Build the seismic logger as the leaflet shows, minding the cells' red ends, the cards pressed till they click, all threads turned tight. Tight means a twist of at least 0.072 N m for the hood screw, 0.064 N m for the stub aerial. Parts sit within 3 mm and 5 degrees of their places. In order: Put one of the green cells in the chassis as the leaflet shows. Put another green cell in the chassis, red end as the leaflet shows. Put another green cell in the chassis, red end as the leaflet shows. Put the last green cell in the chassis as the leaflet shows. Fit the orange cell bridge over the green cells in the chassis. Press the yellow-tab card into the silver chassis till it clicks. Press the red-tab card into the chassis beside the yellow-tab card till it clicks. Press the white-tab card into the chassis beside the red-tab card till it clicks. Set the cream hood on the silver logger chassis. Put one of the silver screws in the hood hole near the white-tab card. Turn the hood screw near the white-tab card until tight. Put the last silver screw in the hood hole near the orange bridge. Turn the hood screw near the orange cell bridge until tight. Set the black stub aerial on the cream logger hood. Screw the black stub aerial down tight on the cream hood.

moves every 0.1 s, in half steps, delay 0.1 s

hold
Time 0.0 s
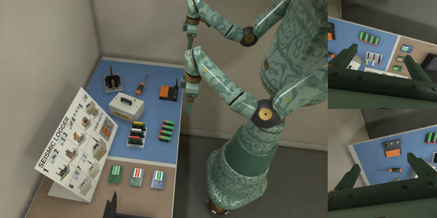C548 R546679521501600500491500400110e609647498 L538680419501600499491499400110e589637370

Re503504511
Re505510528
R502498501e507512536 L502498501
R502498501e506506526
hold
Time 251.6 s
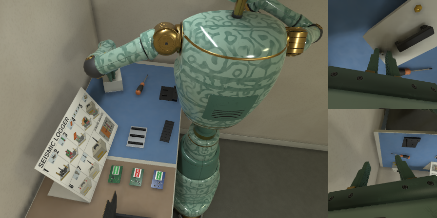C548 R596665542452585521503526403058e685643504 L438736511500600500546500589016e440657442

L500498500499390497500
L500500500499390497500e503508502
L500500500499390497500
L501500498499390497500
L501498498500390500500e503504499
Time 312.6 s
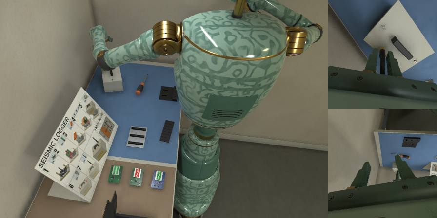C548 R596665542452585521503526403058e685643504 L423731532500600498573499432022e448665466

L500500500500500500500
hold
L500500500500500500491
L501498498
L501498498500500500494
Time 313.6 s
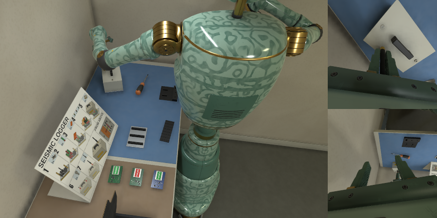C548 R596665542452585521503526403058e685643504 L423731532500600498563499423013e448665466

L501500498500610500500
L501500498498610499500
L501500498498610499500
L501500498500610500500
L501500498500610500500
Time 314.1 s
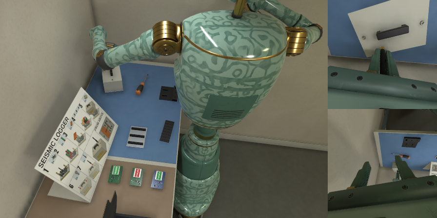C548 R596665542452585521503526403058e685643504 L423731532500600498467498406013e447664465

L501500498498610499500
L501500498498612499500
L501500498500610500500
L501500498500610500500e502504501
L501500498498610499500
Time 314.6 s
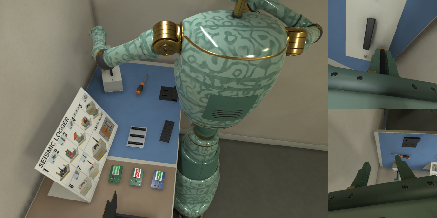C548 R596665542452585521503526403058e685643504 L423731532500600499402499482013e446663465

L501500498500610500500
L501500498500610500500
L501500498500610500500
L501498498500610500500
L501498498500610500500
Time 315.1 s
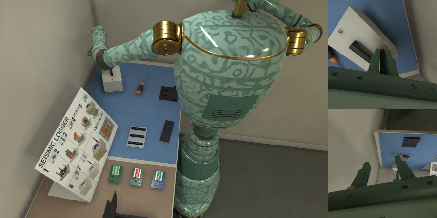C548 R596665542452585521503526403058e685643504 L424731532500600499435501576013e446663465

L501498498500610500500
L500498500500612500500
L500498500500610500500
L500498500500610500500
L500498500500610500500
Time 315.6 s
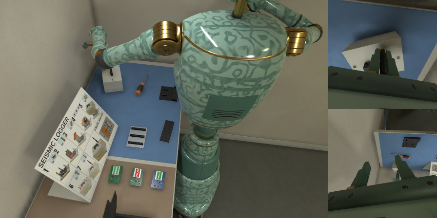C548 R596665542452585521503526403058e685643504 L424731532500600498534502594013e446663465

L501498498500610500500
L501498498500610500500
L500498500500604500510
L500498500500564500509
L500498500500522500500
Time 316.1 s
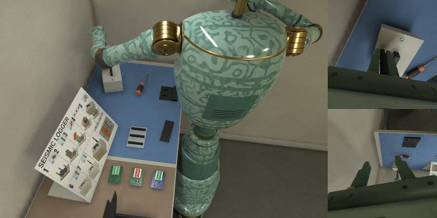C548 R596665542452585521503526403058e685643504 L423731532500600498598501520014e446662465

hold
L501500498500492500500
L501500498500454500500
L500500500500412500500e504508500
L500500500500392500500
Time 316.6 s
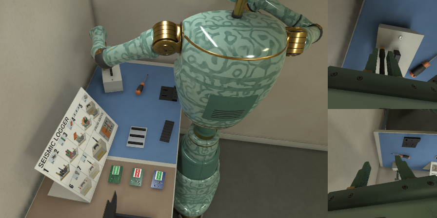C548 R596665542452585521503526403058e685643504 L424731532500600498597501525022e446662465

L501500498500390500500
L499498497500390500500
L500498500500390500500
L500500500500390500500
L500500500499390502500
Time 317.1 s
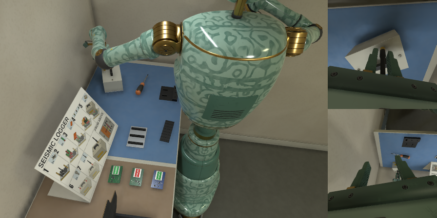C548 R596665542452585521503526403058e685643505 L423731532500600498528501596022e446663465

L501500498499390502500
L501498498500390500500
L500498500500390500500e506506501
L500498500500390500500
L501500498500390500500
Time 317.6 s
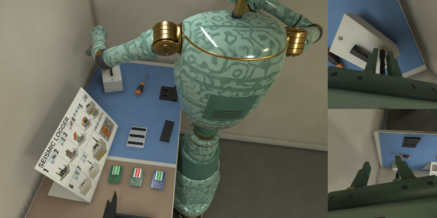C548 R596665542452585521503526403058e685643505 L423731532499600498431501572022e446664465

L500500500500390500500
L500500500500388500500
L500498500500390500500
L501498498500390500500
L501498498500390500500
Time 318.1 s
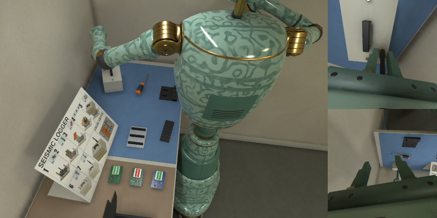C548 R596665542452585521503526403058e685643504 L423731532500600498403499476022e447664466

L500500500502390501500
L500500500502390501500e504508500
L498500499500390500500
L501500498500390500500
L500498500500390500500
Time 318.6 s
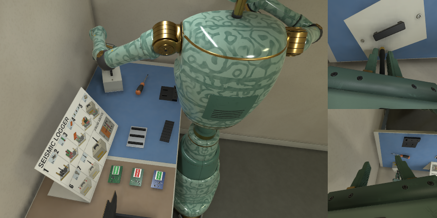C548 R596665542452585521503526403058e685643504 L423731532500600498472498404022e447665466

L500498500500390500500
L500498500500390500500
L501500498500396500500
L501500498500436500500
L501500498500478500500
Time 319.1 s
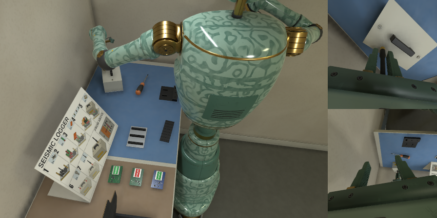C548 R596665542452585521503526403058e685643504 L423731532500600498567499426022e448665466

hold
hold
L500498500500500500491
hold
L500500500500500500492
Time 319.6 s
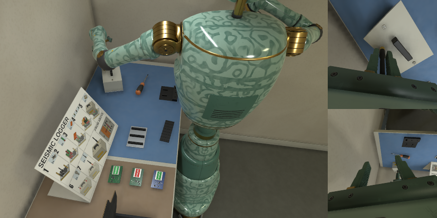C548 R596665542452585521503526403058e685643504 L423731532500600498575499433013e448665466

L500500500500500500494
hold
hold
L500500500500526500500
L500500500500570500500
L500500500500600500500
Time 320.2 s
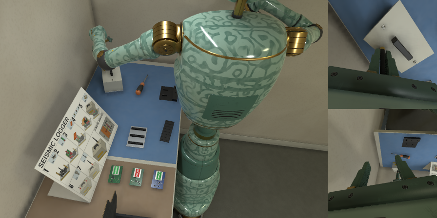C548 R596665542452585521503526403058e685643504 L423731532500600498569498428013e448665466

L500500500500608500500
L500500500500610500500
L500500500500610500500
L500500500500610500500
L501500498500610500500
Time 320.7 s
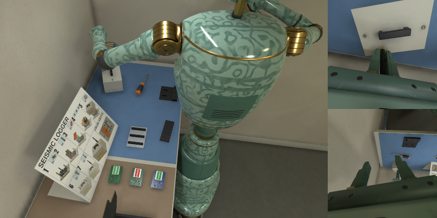C548 R596665542452585521503526403058e685643504 L423731532500600498477498403013e447664466

L501500498500610500500
L501500498500612500500
L501500498498610499500e503504502
L501500498498610499500
L501500498500610500500
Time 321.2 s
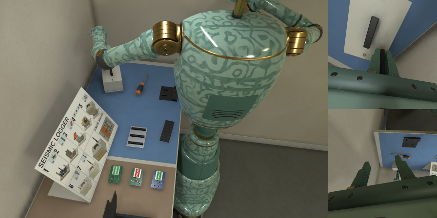C548 R596665542452585521503526403058e685643504 L423731532500600498404499472013e447664465

L501500498500612500500
L501500498498612499500
L500500500498610499500
L500500500500610500500
L500500500500610500500
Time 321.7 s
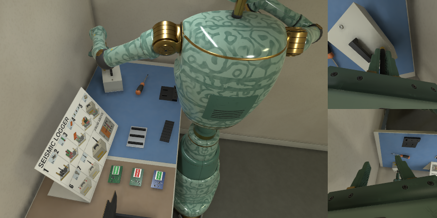C548 R596665542452585521503526403058e685643504 L424731532500600498427501569013e447664466

L500500500500610500500
L500500500500612500500
L500500500500610500500
L500500500500610500500
L500500500500612500500
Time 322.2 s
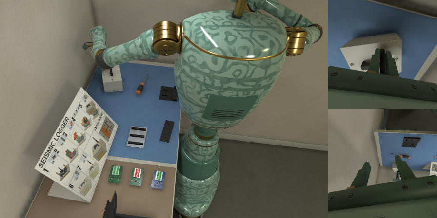C548 R596665542452585521503526403058e685643504 L424731532500600498523502597013e446663466

L500498500500610500500
L500498500500610500500
L500498500500612500500
L501498498500588500510
L501500498500542500508
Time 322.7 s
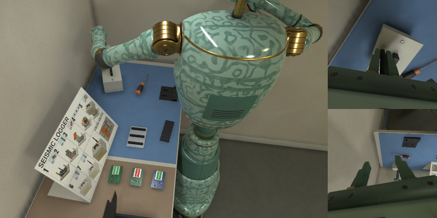C548 R596665542452585521503526403058e685643504 L423731532499600498596501529013e446662465

hold
hold
L500498500500476500500e505506503
L500498500500432500500
L500500500500404500500
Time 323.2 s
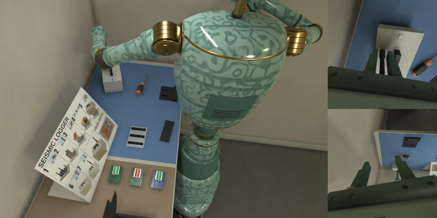C548 R596665542452585521503526403058e685643504 L423731532499600498598501517021e446663465

L500500500500396500500
L501500498500394500500
L501498498500394500500
L500498500500394500500
L500500500500394500500
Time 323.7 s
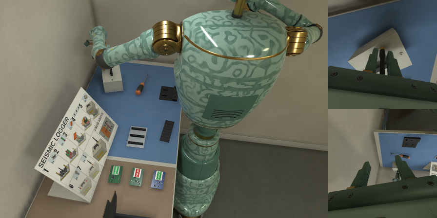C548 R596665542452585521503526403058e685643504 L424731532500600498542502591021e446663466

L500500500500418500500
L500498500500460500500
hold
hold
L501500498
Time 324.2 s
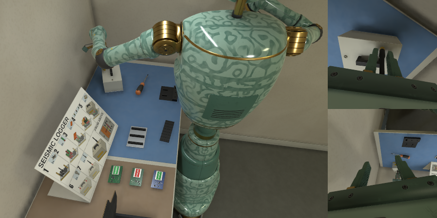C548 R596665542452585521503526403058e685643504 L423731532500600498485502599021e446663466

L501500498500502500491
hold
L501500498500500500492
L501500498500500500494
hold
L500500500500500500495
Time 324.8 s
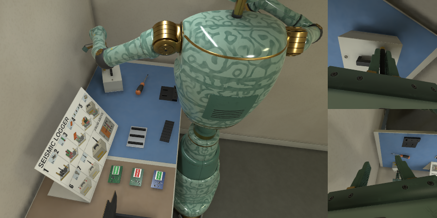C548 R596665542452585521503526403058e685643504 L424731532500600498486502599012e446663465

L500500500500514500500
L501500498500538500500
L501500498500556500500
L500500500500562500500
L500500500500548500500
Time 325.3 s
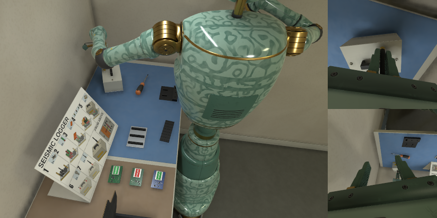C548 R596665542452585521503526403058e685643504 L424731532500600498516502599013e446663465

L500500500500524500500
hold
hold
L500500500500500500514
hold
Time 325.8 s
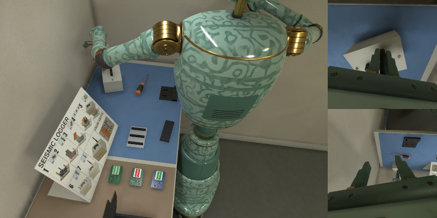C548 R596665542452585521503526403058e685643504 L424731532500600498532502595013e446663466

hold
hold
L501492498
L501466498
L501438498e483480489
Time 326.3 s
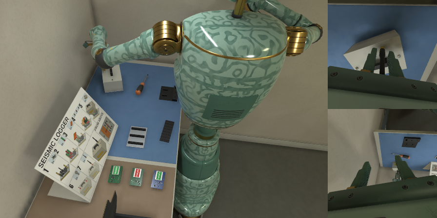C548 R596665542452585521503526403058e685643504 L424730532500600498532502595027e446663465

L499426497
L505426498
L527428501500498496500
L556432502502496492500
L590440502505494487500
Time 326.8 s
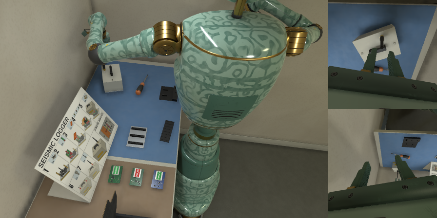C548 R596665542452585521503526403058e685643504 L428710532501600499531500595027e441655462

L614448504506492485500
L623452504507492483500
L625454505508492482500
L625454505506490481500e501500510
L625452505505490482500e507508520
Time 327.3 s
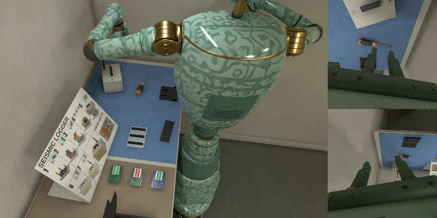C548 R596665542452585521503526403058e685643504 L458696534514599507523490597027e438648459

L627450506506490481500e510510526
L625452505506492481500e513512535
L625452505505492482500e517516544
L624450507505492482500e524520552
L624450507504492480500e530520558
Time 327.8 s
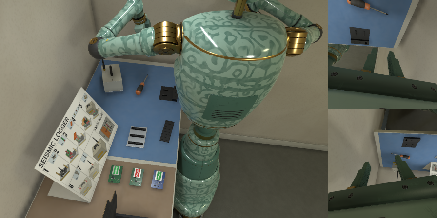C548 R596665542452585521503526403058e685643505 L492683536527595514512482598027e441651467

L627450506504492480500e536518563
L627450506506492481500e544516570
L624450507506492481500e549514573
L624450507504490480500e557510578
L616452505503492481500e560506572
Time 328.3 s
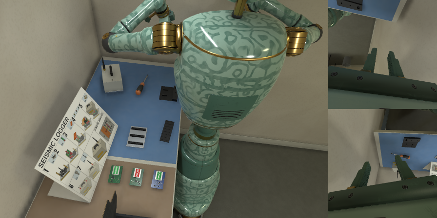C548 R596665542452585521503526403058e685643504 L526669538541588522501476597027e451655485

L571468503e541502546
L525488500
hold
L498498499501500498500
hold
